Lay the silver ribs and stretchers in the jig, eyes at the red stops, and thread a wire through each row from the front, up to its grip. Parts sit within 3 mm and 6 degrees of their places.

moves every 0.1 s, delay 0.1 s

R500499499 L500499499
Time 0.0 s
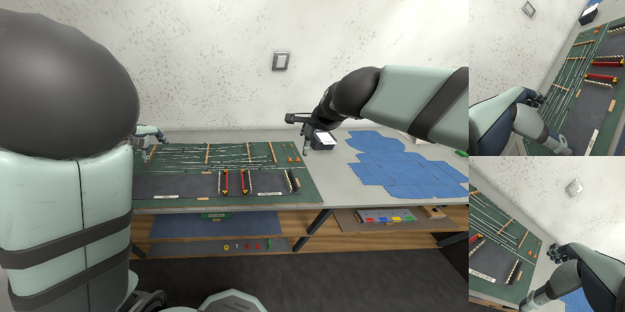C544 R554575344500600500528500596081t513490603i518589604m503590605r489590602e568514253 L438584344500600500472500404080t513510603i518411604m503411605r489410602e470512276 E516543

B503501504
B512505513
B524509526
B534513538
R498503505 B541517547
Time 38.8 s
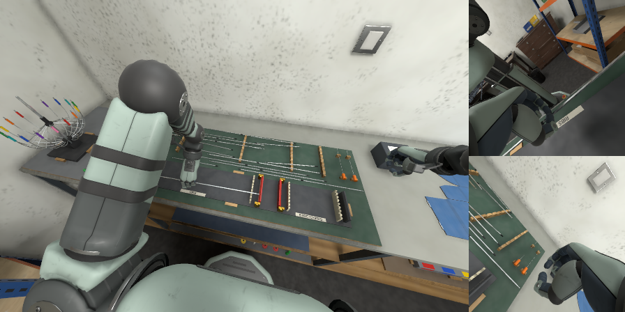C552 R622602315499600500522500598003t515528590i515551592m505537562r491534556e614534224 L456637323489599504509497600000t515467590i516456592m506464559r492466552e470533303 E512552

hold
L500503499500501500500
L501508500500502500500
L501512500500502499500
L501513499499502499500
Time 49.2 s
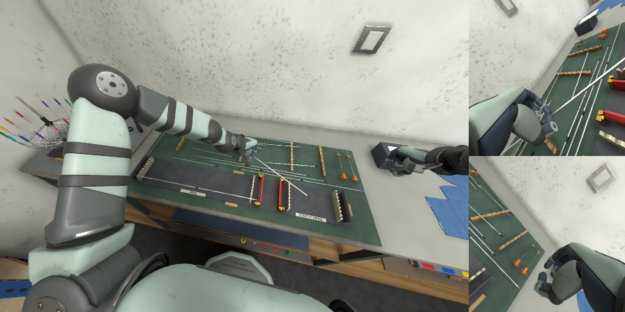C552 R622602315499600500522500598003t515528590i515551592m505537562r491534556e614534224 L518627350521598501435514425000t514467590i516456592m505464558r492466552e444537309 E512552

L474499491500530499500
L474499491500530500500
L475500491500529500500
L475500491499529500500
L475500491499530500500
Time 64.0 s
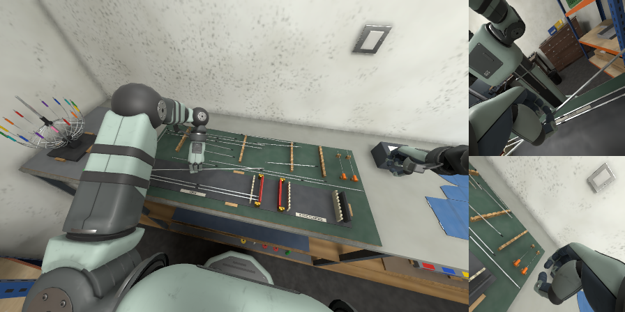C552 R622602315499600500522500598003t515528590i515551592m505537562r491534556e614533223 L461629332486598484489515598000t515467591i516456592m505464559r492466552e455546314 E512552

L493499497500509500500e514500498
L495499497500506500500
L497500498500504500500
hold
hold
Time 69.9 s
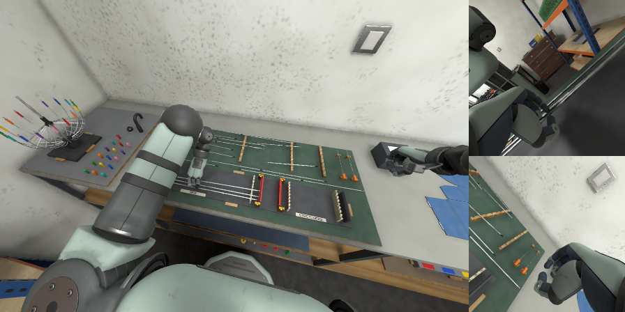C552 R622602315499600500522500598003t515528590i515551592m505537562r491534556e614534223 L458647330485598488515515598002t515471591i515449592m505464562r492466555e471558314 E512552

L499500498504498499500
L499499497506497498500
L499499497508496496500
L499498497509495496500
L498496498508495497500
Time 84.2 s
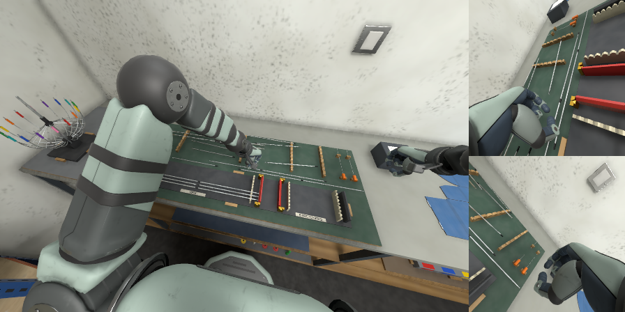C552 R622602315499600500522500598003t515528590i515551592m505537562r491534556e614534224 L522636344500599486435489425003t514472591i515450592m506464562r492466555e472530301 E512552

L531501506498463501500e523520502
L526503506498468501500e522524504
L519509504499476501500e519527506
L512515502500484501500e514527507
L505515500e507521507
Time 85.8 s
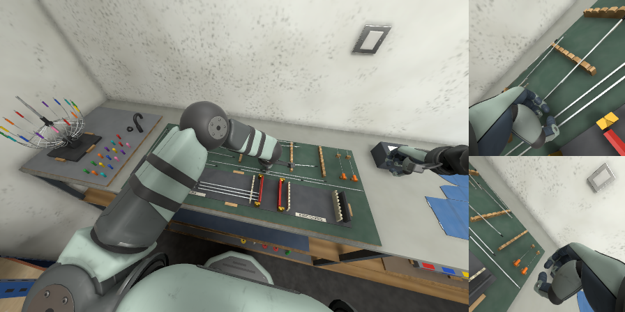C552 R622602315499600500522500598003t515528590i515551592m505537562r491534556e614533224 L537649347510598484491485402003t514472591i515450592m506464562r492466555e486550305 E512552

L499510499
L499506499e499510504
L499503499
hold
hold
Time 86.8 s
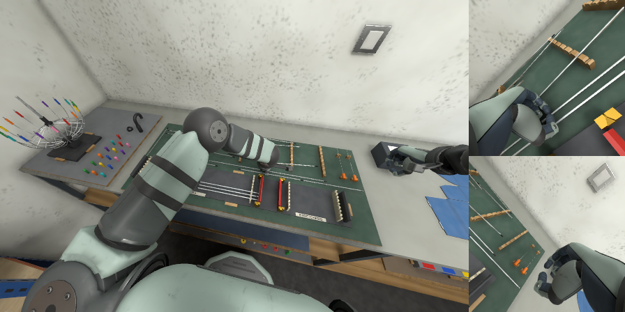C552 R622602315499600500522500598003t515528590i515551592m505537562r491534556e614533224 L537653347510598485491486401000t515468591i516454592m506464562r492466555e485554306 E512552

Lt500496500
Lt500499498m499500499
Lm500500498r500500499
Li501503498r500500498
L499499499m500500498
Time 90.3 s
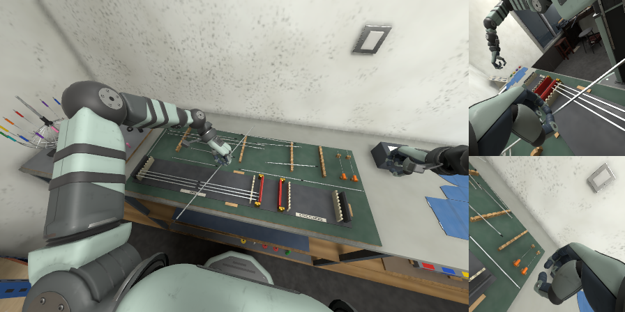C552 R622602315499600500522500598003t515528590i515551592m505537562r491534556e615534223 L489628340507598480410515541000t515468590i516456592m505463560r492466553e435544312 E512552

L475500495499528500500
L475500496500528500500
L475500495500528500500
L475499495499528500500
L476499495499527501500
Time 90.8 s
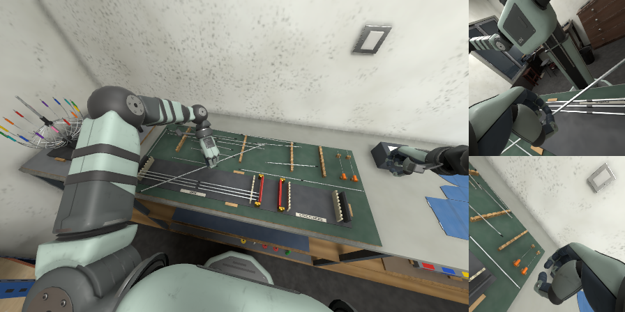C552 R622602315499600500522500598003t515528590i515551592m505537562r491534556e614534223 L474629337495598480449515585000t515468590i516456592m505463560r492466553e442548314 E512552

L478500495500525501500
L480499496500523500500
L482499496500521500500e520496498
L484499496500517500500e520496497
L486499497500514500500e518499498
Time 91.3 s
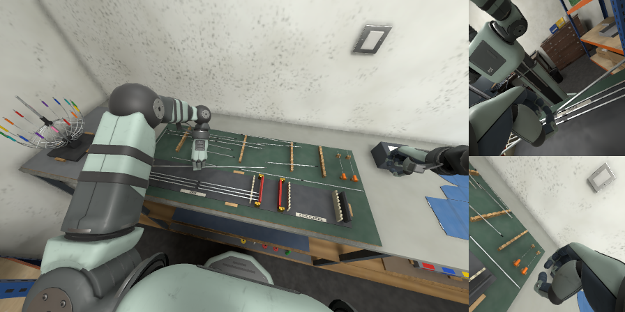C552 R622602315499600500522500598003t515528590i515551592m505537562r491534556e614534223 L464629335486598484487515598000t515468590i516456592m505463560r492466553e453546314 E512552

L489500497500512500500e514500499
L491500497499509500500e513500498
L494500498500506500500e508500499
L496499499500503500500e505502500
Le500503501
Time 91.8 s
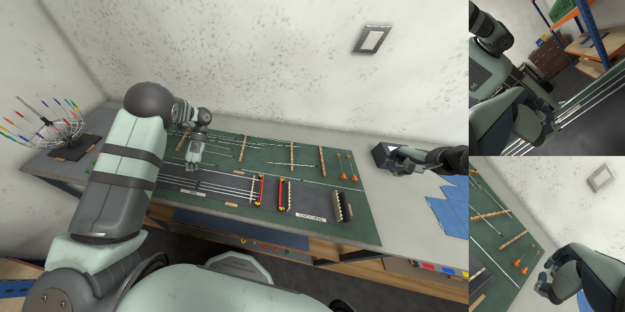C552 R622602315499600500522500598003t515528590i515551592m505537562r491534556e614534223 L459629334484598487508515599000t515468590i516456592m505463560r492466553e461545312 E512552

hold
L499500499
hold
hold
L499503498
L499507498501500500500
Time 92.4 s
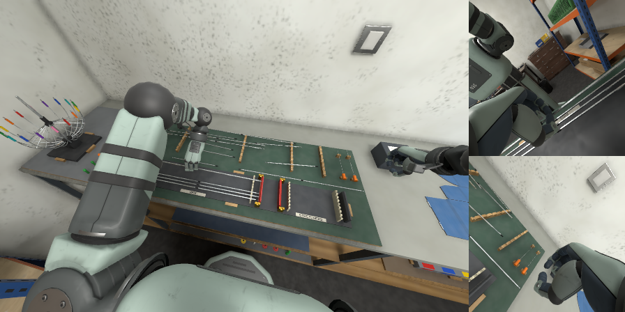C552 R622602315499600500522500598003t515528590i515551592m505537562r491534556e614534223 L458629334483598486509515598000t515468590i516456592m505463560r492466553e461545313 E512552

L499512498501501499500
L500517497501500499500
L500521497501500499500
L500521497501500498500
L500519497
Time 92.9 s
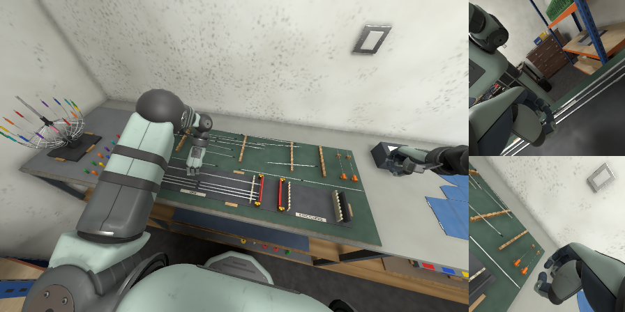C552 R622602315499600500522500598003t515528590i515551592m505537562r491534556e614534223 L459637334484598488509514599000t515468590i516456592m505463560r492466553e464550314 E512552

L500516497
L499512498
L499509499
L499507499
L499506499
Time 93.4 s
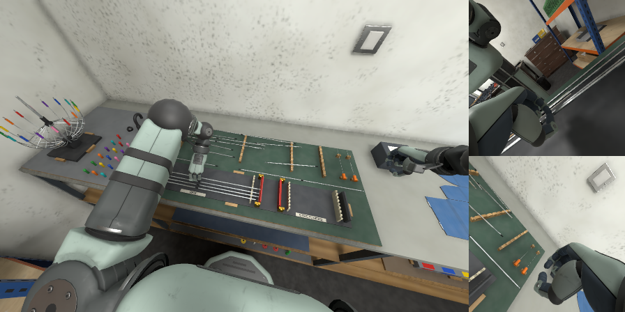C552 R622602315499600500522500598003t515528590i515551592m505537562r491534556e614534223 L459645333485598488509513599000t515468590i516456592m505463560r492466553e466555315 E512552

L499503499
Lt501498500m500500499r500500499
L499500499t500499500i500501500
Lt500501500i500499500m500500501r500500501
Lm500500501r500500501
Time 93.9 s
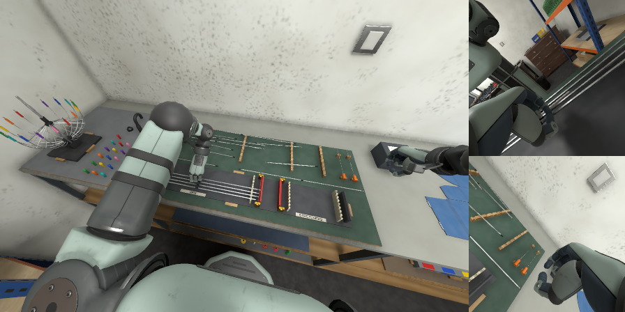C552 R622602315499600500522500598003t515528590i515551592m505537562r491534556e614534223 L459647333485598488509513599000t515468590i516456592m505463559r492466552e466557315 E512552

Lt500502500i500498500
Lt500503500i500496500
Lt500504500i499494500m500500501r500500501
Lt500502500m500500502
Lr500500502
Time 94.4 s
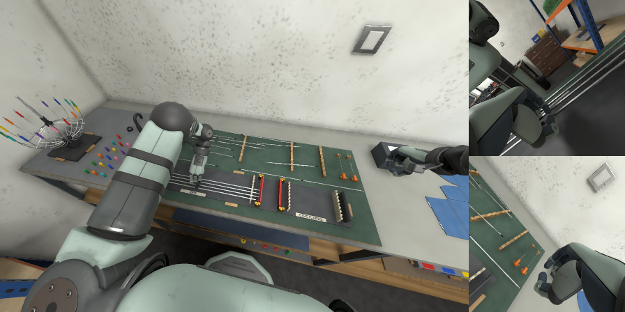C552 R622602315499600500522500598003t515528590i515551592m505537562r491534556e614534223 L459647333485598488509513599000t515471590i516453592m505463560r492466554e466557315 E512552

hold
hold
hold
L499495499
L499489499
L499480501501497500500
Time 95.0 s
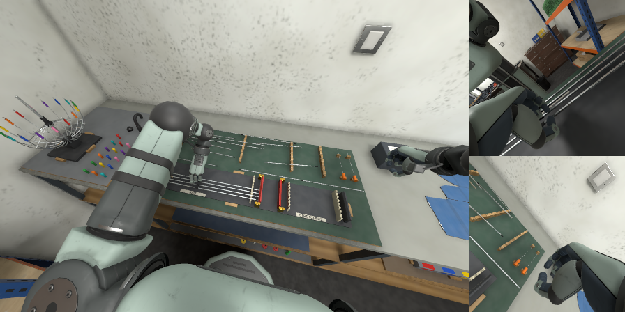C552 R622602315499600500522500598003t515528590i515551592m505537562r491534556e614534223 L459646333485598488509513599003t515472590i515450592m505463562r492466555e466556315 E512552

L500474503501493500500
L501479510501484500500
L503488518502474500500
L504495524503466500500
L505499526504462500500
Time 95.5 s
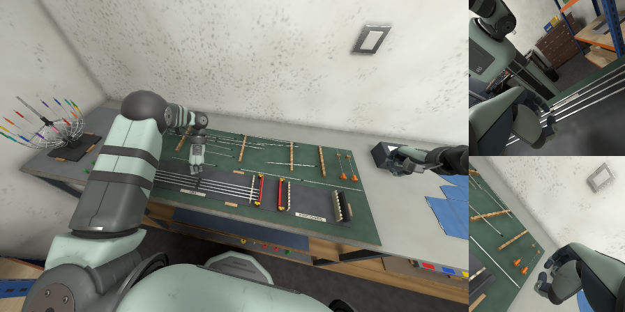C552 R622602315499600500522500598003t515528590i515551592m505537562r491534556e614534224 L460636338488598487485511598003t515472590i515450592m505463562r492466555e452551316 E512552

L506500527504460500500
L507500527503459501500
L507501527503459502500
L507500528503460502500
L507499527503460502500
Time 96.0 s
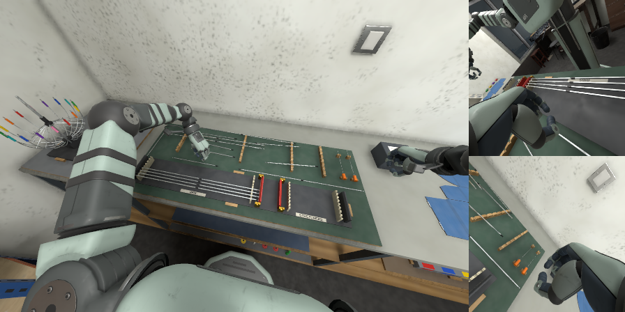C552 R622602315499600500522500598003t515528590i515551592m505537562r491534556e615534223 L464636354497599486420506560003t515472590i515450592m505463562r492466555e434557316 E512552

L507500527503460503500
L507500527502459503500
L507500527502459503500
L507499528501460503500
L506500528500460503500
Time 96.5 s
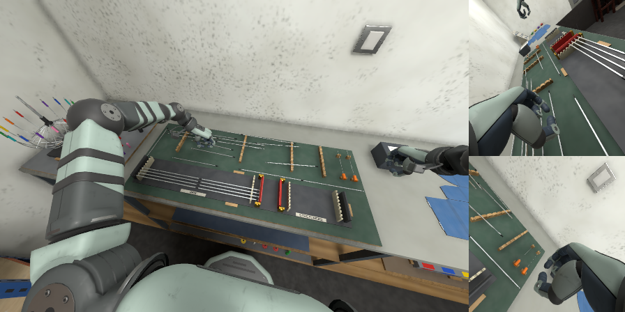C552 R622602315499600500522500598003t515528590i515551592m505537562r491534556e615534223 L468636370501599488401500486003t515472590i515450592m505463562r492466555e428554313 E512552

L507500528500459503500
L507499528500459503500e509498502
L507499528500460503500
L506500528499461503500
L506500526499463502500
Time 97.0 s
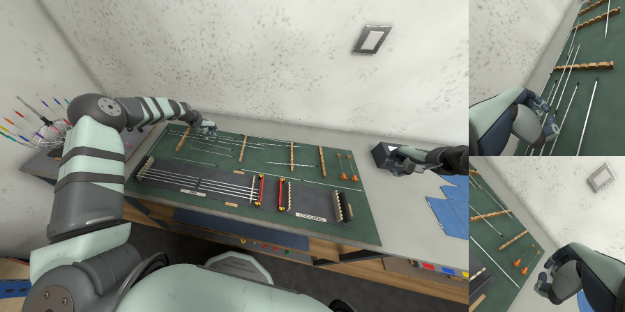C552 R622602315499600500522500598003t515528590i515551592m505537562r491534556e615534223 L472635386505599489439494421003t515472590i515450592m505463562r492466555e432551314 E512552

L506501522499468502500
L504506516499476501500
L503511511499483500500
L500513505500491500500
L500511501
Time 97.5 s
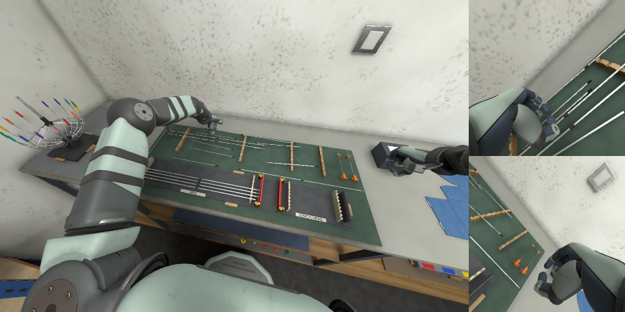C552 R622602315499600500522500598003t515528590i515551592m505537562r491534556e614534223 L474638397509599489489490401003t515472590i515450592m505463562r492466555e445557317 E512552

L499506499500500500500
hold
hold
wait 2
L498501499
L497504499501500499500
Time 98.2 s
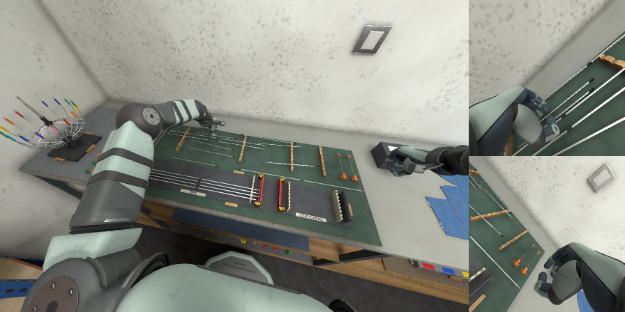C552 R622602315499600500522500598003t515528590i515551592m505537562r491534556e614534223 L474642398509599489491490401003t515472590i515450592m505463562r492466555e446559318 E512552

L496510499502499499500
L495514499502499498500
L496514499
L497511500
L499508499
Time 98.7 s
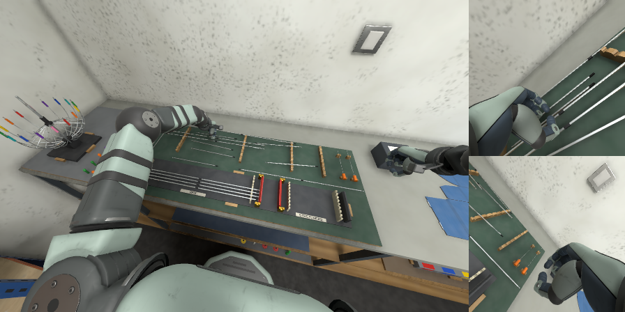C552 R622602315499600500522500598003t515528590i515551592m505537562r491534556e615534223 L473647398511599492492492401003t515472590i515450592m505463562r492466555e445562318 E512552

L500505499
L500502499
hold
Lt500498500i500502500
Lt500494500i500505500
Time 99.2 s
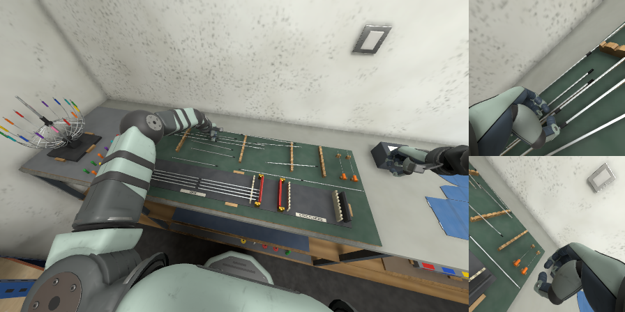C552 R622602315499600500522500598003t515528590i515551592m505537562r491534556e614534223 L473650398511599492492492401003t515472590i515450592m505463562r492466555e445565319 E512552

Lt500495500
Lt500496500i501505500
Lt500497500i501505499
Lt500499500
Lt500500499i500501499r500500499
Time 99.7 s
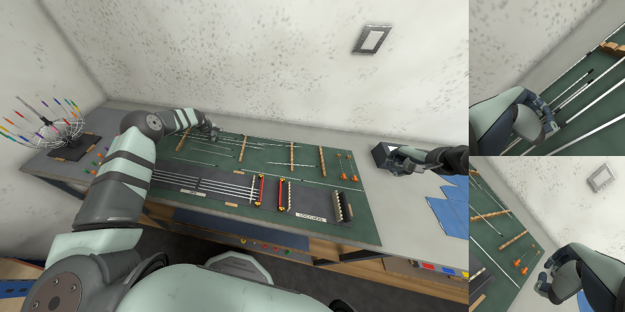C552 R622602315499600500522500598003t515528590i515551592m505537562r491534556e614534223 L473650398511599492492492401000t515467591i516455592m505463562r492466555e445565319 E512552

Lm500500498r500500498
Lt500498499i500502499
Lm500500498r500500498
Lm500500498
hold
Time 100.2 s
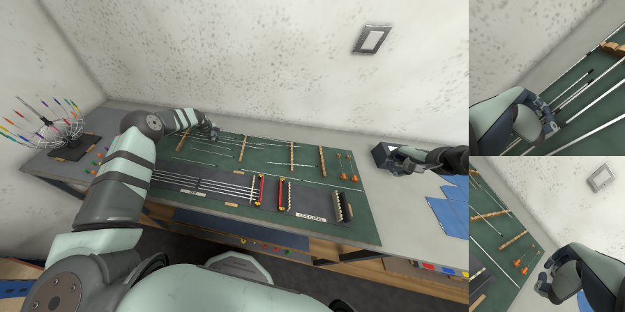C552 R622602315499600500522500598003t515528590i515551592m505537562r491534556e614534223 L473650398511599492492492401000t514467590i516456592m505463560r492466553e445565319 E512552

L499496499r500500499
L499492499
L498486499499500500500
L498480499498500500500
L498472496497500501500
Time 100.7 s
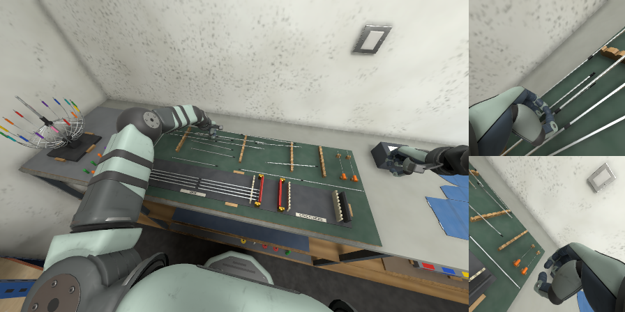C552 R622602315499600500522500598003t515528590i515551592m505537562r491534556e614534223 L473647398511599491492492401000t514467591i516456592m505463559r492466552e445562318 E512552

L497467491496500501500
L494469478496500501500
L490475465497500500500
L487481457498500500500
L487486454498499500500e469474481
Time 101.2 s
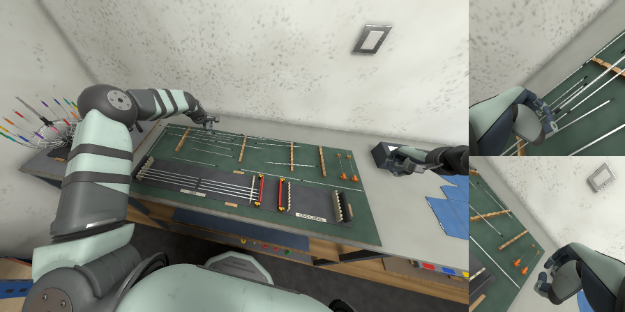C552 R622602315499600500522500598003t515528590i515551592m505537562r491534556e614534223 L470631386510598485492486401000t514467591i516456592m505463559r492466552e439547314 E512552

L488492452497499500500
L488497451497500500500
L488500451497500500500
L488502451
L488502452498500501500
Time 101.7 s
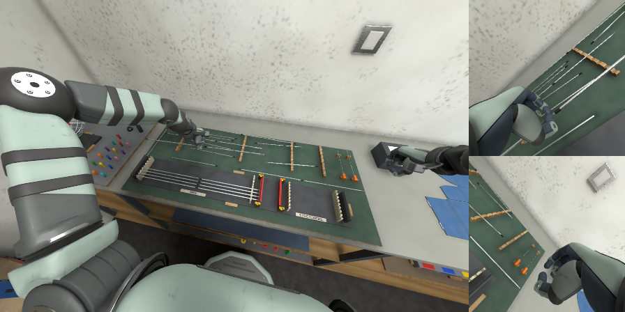C552 R622602315499600500522500598003t515528590i515551592m505537562r491534556e615533223 L465628363510598482492482402000t514467591i516456592m505463559r492466552e422535303 E512552

L489502455497500501500
L490502461497500500500
L492501469e484500489
L495501479
L497500487499500500500
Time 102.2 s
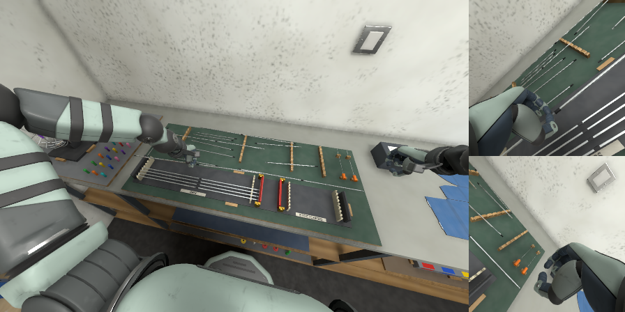C552 R622602315499600500522500598003t515528590i515551592m505537562r491534556e615534224 L460629341510597478492479403000t514467591i516456592m505463559r492466552e411532294 E512552

hold
L499499498
hold
hold
L500501499
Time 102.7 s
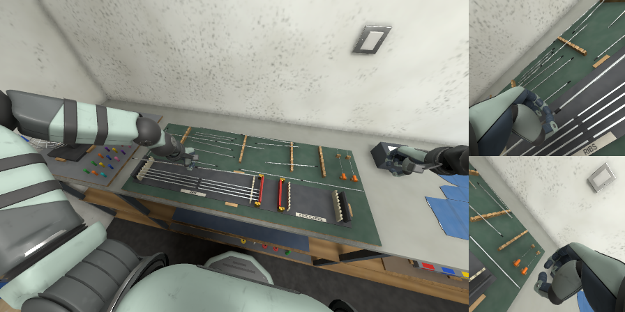C552 R622602315499600500522500598003t515528590i515551592m505537562r491534556e615534224 L459629338510597478492478403000t514467591i516456592m505463559r492466552e410532292 E512552

L500504499501500500500
L501507499502501500500
L502510499503501500500
L502514499504501501500
L503516499504501501500
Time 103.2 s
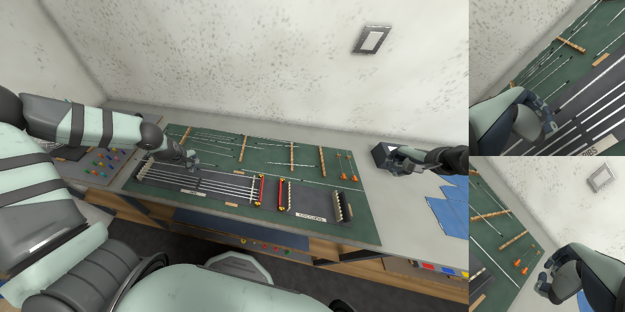C552 R622602315499600500522500598003t515528590i515551592m505537562r491534556e615534224 L460633338509598481491482402000t514467591i516456592m505463559r492466552e411533294 E512552

L503517499504501500500
L502516499504501500500
L501514499503500500500
L500511499
L500509499501500500500
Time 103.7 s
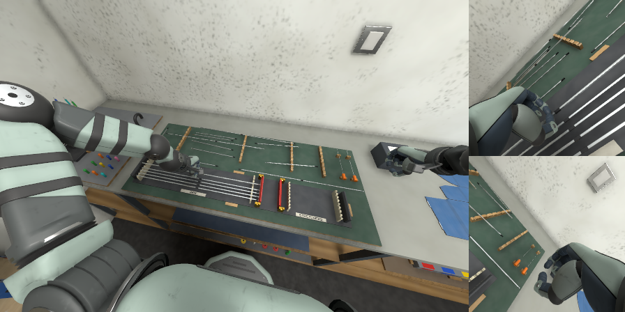C552 R622602315499600500522500598003t515528590i515551592m505537562r491534556e615534224 L461642338508599487490488401000t514467591i516456592m505463559r492466552e413538300 E512552

L499508499
L499506499
L500504500
L500503499
hold
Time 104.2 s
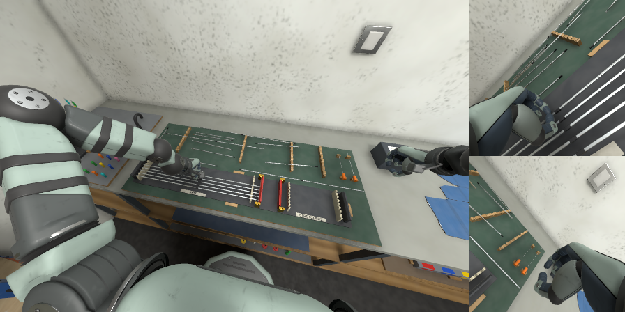C552 R622602315499600500522500598003t515528590i515551592m505537562r491534556e615534224 L461646338508599488490488401000t514467591i516456592m505463559r492466552e414541302 E512552

Lt500499500i500501500
Lt500501500i500499500
hold
L499499500t500502500i500498500
Lt500505500i499494500m500500502r500500502
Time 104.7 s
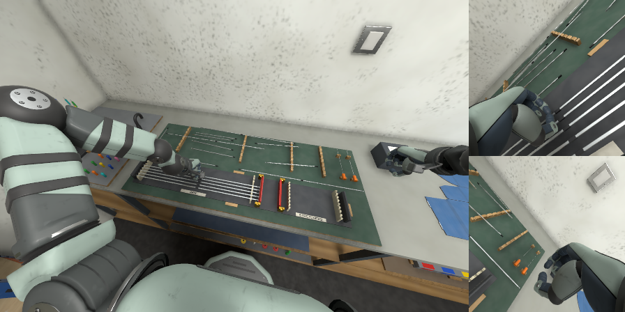C552 R622602315499600500522500598003t515528590i515551592m505537562r491534556e615534224 L461646338508599488490488401000t514468591i516455592m505463559r492466552e414541302 E512552

Lt500504500
Lt500502500r500500503
Lm500500502
hold
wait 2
R496500502t500501500 L499495499
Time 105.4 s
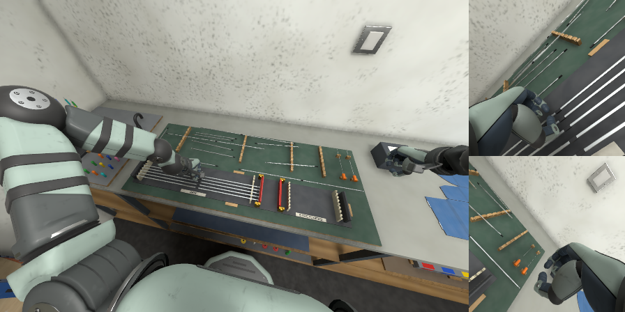C552 R622602315499600500522500598003t515528590i515551592m505537562r491534556e615534224 L461646338508599488490488401002t514471591i515449592m506463562r492466555e414541302 E512552

R492502507 L499489499
R485505514501500500500 L498481500
R479507520502501500500 L496473501
R473510527503501500500 L487468505501501501500e485486478
R468512532504501500500 L478466510503502502500e477491473
